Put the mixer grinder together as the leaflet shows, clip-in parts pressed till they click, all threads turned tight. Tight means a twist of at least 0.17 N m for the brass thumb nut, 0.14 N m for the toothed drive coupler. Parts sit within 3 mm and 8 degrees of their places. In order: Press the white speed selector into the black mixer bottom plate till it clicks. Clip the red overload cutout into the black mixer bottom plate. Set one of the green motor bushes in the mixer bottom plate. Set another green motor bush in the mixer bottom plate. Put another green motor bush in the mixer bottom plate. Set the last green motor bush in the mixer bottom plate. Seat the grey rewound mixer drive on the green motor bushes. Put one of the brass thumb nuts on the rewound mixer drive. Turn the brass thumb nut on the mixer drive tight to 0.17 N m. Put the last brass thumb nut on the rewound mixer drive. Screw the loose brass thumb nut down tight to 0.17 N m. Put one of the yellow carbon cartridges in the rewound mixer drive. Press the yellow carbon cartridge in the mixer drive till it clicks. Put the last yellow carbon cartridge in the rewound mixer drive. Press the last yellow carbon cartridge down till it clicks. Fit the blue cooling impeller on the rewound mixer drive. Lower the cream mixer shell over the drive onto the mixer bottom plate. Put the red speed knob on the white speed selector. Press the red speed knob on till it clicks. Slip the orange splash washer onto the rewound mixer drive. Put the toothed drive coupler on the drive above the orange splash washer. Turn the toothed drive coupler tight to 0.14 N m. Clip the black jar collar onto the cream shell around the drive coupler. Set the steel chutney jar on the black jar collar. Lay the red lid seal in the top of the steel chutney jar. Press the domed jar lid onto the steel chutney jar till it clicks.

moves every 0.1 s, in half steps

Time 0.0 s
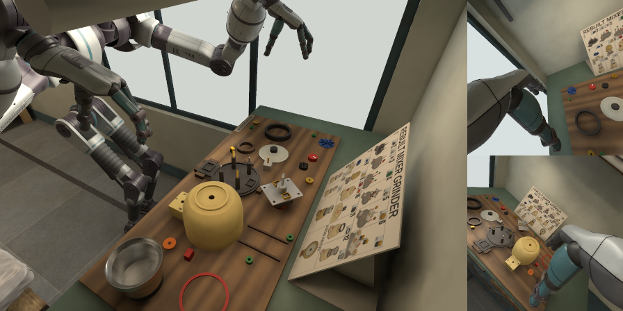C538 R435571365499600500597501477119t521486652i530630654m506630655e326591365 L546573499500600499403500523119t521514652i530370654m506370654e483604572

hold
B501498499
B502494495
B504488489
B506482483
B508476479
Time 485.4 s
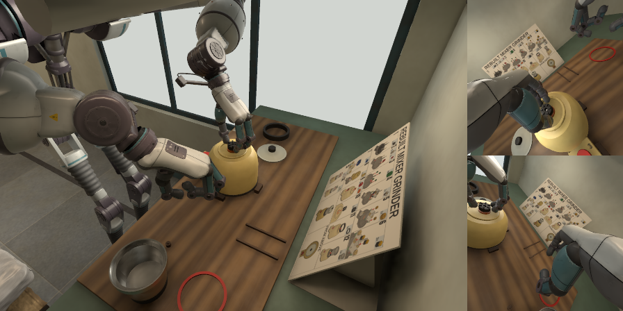C538 R475607349500600500600500503022t524529633i525588635m509554593e343518318 L496611410499600500425500567033t521469653i534416654m509415654e494525537

L498502499502386497500e503510387
L498502499504382497500
L501500498504380497500e492520374
L497502501504378500500e485506375
L497500501504378500500e473450368
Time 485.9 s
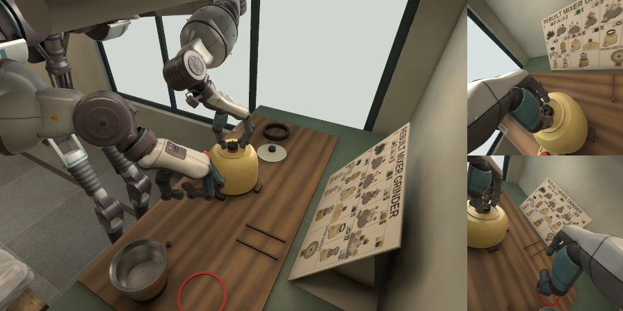C538 R475607349500600500600500503022t524529633i525588635m509554593e343518318 L496611410500600498404499474033t521469653i534416654m509415654e494529510

L497500501505396498500e467422383
L498494499505438498500e475440426
L497498501
hold
hold
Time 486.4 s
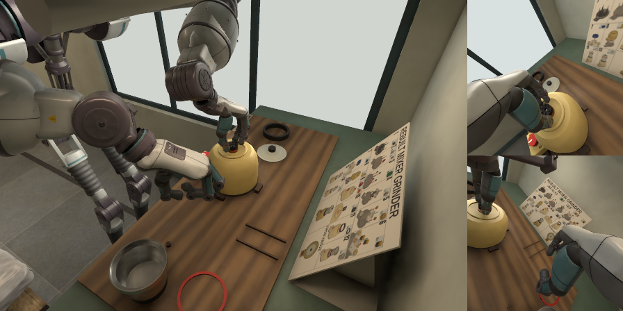C538 R475607348500600500600500503022t524529633i525588635m509554593e343518318 L496611410500600500434500425033t521469653i534416654m509415654e489519495

L502500501500500500500
hold
Li500502500m500503500
Li500504500m500505500
Li500504500m500505500
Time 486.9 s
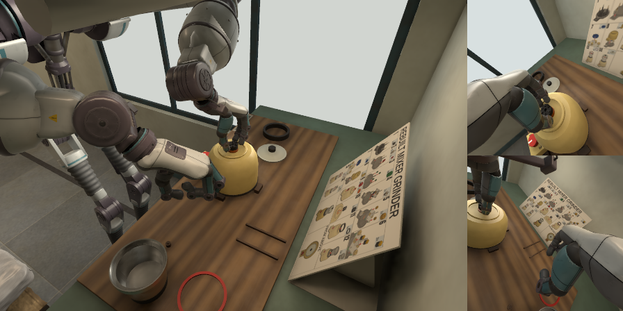C538 R475607348500600500600500503022t524529633i525588635m509554593e343518318 L496611410501600500434500425031t521469653i534417654m509418654e489519495

Li500504500m500505500
Li500504500m500505500
Li500504500m500505500
Li500504500m500500499
Li500505500m500499500
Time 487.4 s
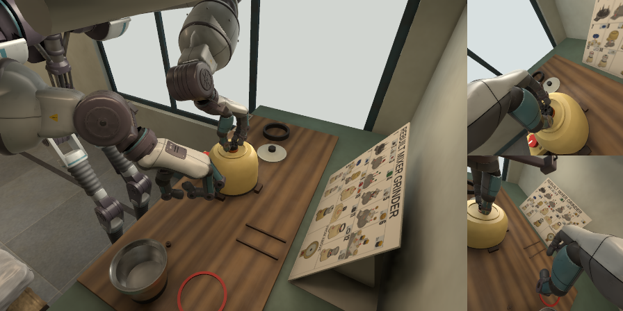C538 R475607349500600500600500503022t524529633i525588635m509554593e343518318 L496611410500600500434500425026t521469653i534423655m509423655e489519495

Lt501496499i500501499m500503499
Lt501492499i499502499m500505499
L498502499500518500500t501491499i499502499
L499502497500562500500i499504499m500505499e506476535
L500504500502602501500m500505498
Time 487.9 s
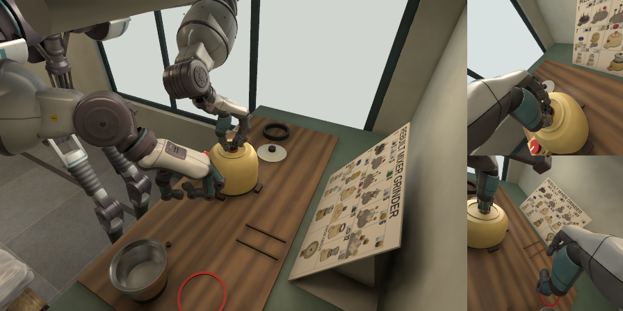C538 R475607349500600500600500503022t524529633i525588635m509554593e343518318 L496611410500600500417501444023t521467653i534423655m509423655e490517498

L500504500502622501500t500492498i499505499m499506498e513462592
L500504500499626502500t500491498e512468610
L500504500499626502500t500490498m500506498
L500504500498624503500i499505498m500506498e508490626
L499504502498618503500
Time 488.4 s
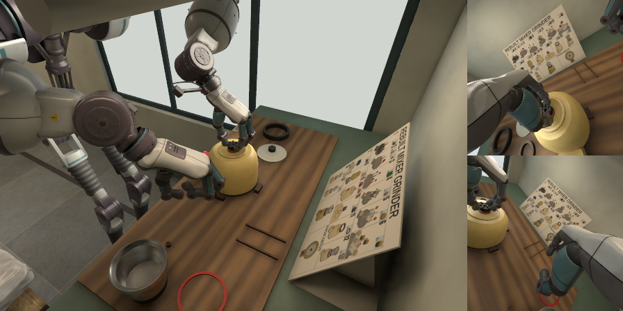C538 R475607349500600500600500503022t524529633i525588635m509554593e343518318 L496612410501600502411500546023t522467653i533423654m509424654e492510523

L499504502498610503500t499490498e498494593
L499504502496596503500e494484568
L499504502498584503500e494484540
L499504502498570503500e499504531
L499504502498560503500e502518524
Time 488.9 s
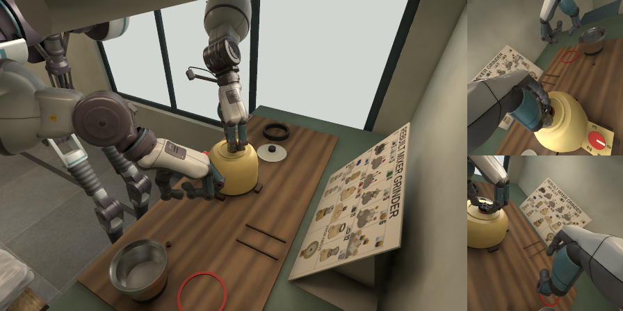C538 R475607349500600500600500503022t524529633i525588635m509554593e343518318 L496612410501600501467499594023t521466653i533423654m509423655e491507537

L502504501498552503500e506536526
L502504501499546502500
L500504500501544503500
L500504500501546503500
L502504501501550503500
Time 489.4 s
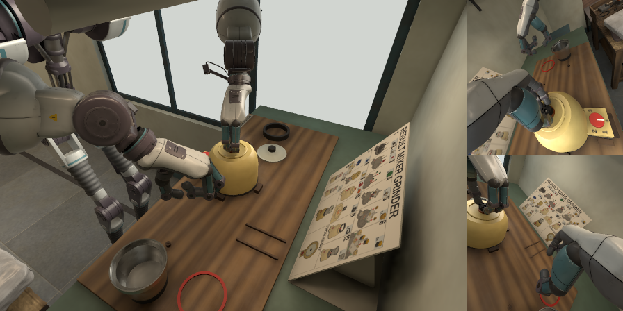C538 R475607349500600500600500503022t524529633i525588635m509554593e343518318 L496611410501600500508500600023t521467653i533423654m509424655e492516541

L501504503501558503500
L499504502501566503500
L500504500501576503500e509572468
L500506500503588504500
L500504500503588504500e504548427
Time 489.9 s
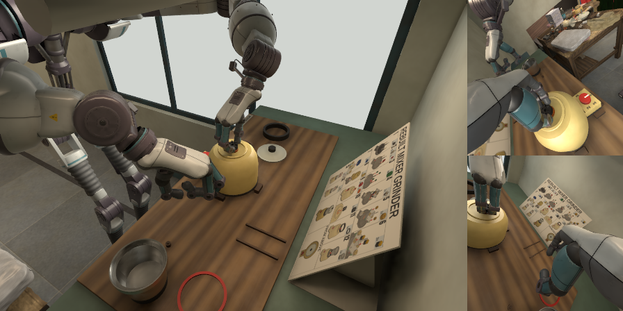C538 R475607349500600500600500503022t524529633i525588635m509554593e343519318 L496612410501600500566499575023t521466653i533423654m509424655e495533536

L500504500503558504500
L500504500502524501500
L499504502502504501500t498490497
hold
L502504501i500504499
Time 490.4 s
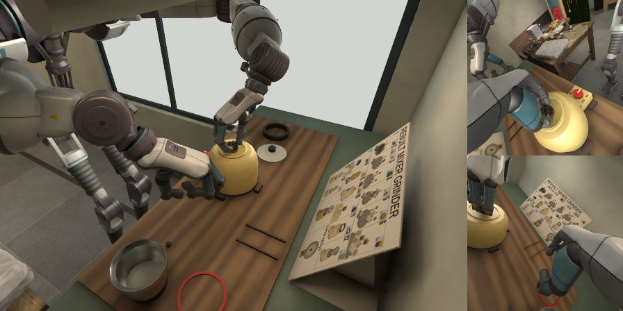C538 R475607349500600500600500503022t524529633i525588635m509554593e343518319 L496612410501600500578499562023t521467653i533424654m509424654e495537530

Lt500495499i500502500m500503499
Lt501500500i500499500m500501500
Lt500501500m500499500
Lt500501500i500499500
Lt500501500i500499500m500499500
Lt500502500i500498500m500498500
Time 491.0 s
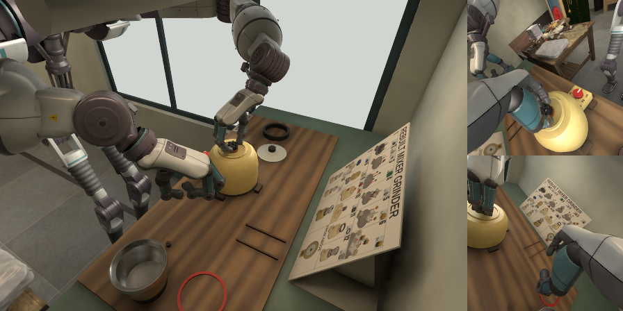C538 R475607349500600500600500503022t524529633i525588635m509554593e343518318 L496612410501600500578499562026t521469653i534422654m509422655e495537530

Lt500504500i499495500m500496500
Lm500496500
Lt500501500i500497500
Lt500498500m500496500
L500500500500476500500i501499500m500497500
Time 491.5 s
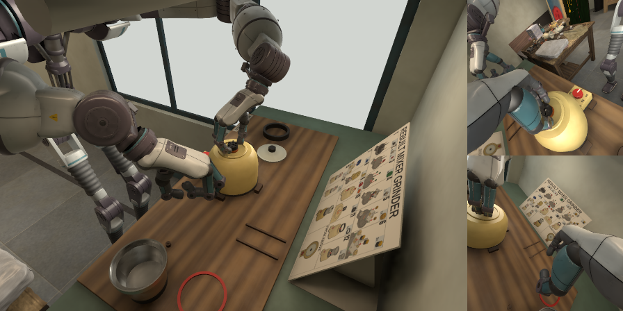C538 R475607349500600500600500503022t524529633i525588635m509554593e343518319 L496612410501600500578499562034t521471653i533417654m509417655e495537530

L501498498500438500500t500498500e499470552
L502496501498414499500i500499500
L499494502498414499500t500499500e494436556
L499498502498424499500
L500498500498432499500e489420515
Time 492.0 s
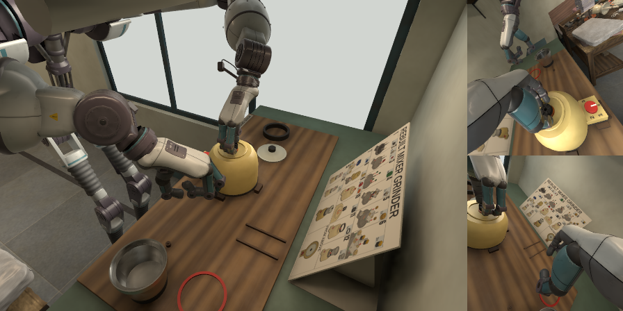C538 R475606349500600500600500503022t524529633i525588635m509554593e343519318 L496612410500600501528499596033t521469653i534416654m509415655e494525541

L499500497498440499500
L499498497497448498500
L497502501498452499500e495470502
L499500502498452499500
L501500503500450500500
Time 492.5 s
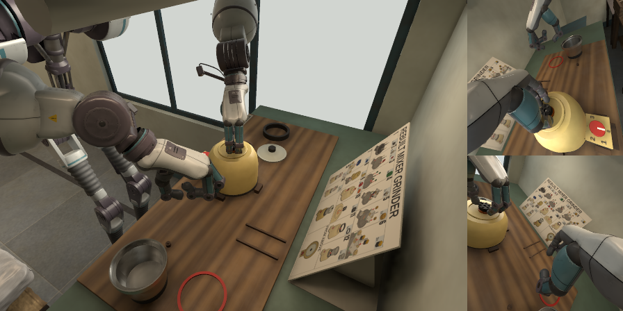C538 R475607349500600500600500503022t524529633i525588635m509554593e343518318 L496612410500600501482499598033t521469653i533416654m509415655e492513541

L500500500500446500500
L500500500501436498500
L499498497499426497500
L499500497499412497500e507520454
L501500498501400498500
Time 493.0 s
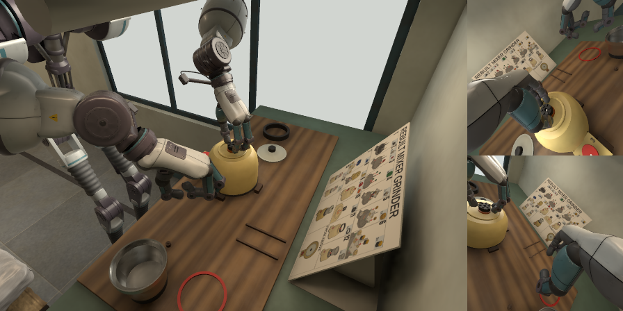C538 R475607349500600500600500503022t524529633i525588635m509554593e343518318 L496612410500600500430500572033t521469653i533416654m509415655e493516537

L498500499501388498500e505508402
L498500499501382498500e498504384
L498500499502378497500
L498502499504376497500e487512367
L497504501504374500500e483516374
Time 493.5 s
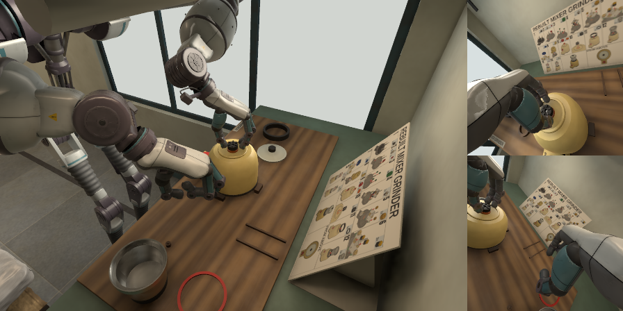C538 R475607349500600500600500503022t524529633i525588635m509554593e343518318 L496612410500600498402500479034t521469653i533416654m509415655e493520512

L498500499504374500500e479508383
L496498500504404500500e478494412
L496500500504452500500
hold
hold
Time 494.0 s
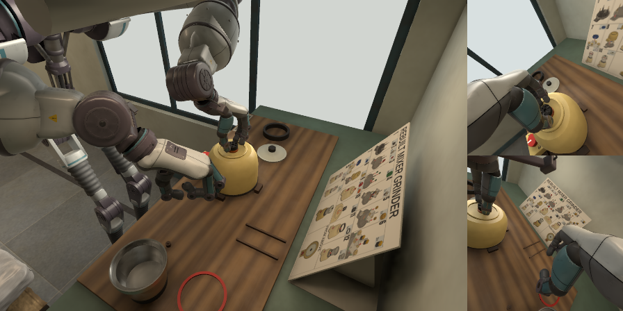C538 R475607348500600500600500503022t524529633i525588635m509554593e343518318 L496612410501600499435500424033t521469653i533416654m509415655e489519495

L499500502502500501500
Lt500498500i500501500m500503499
Lt500495500i500504500m500506499
Lm500505500
Lt500501500i500504500m500504500
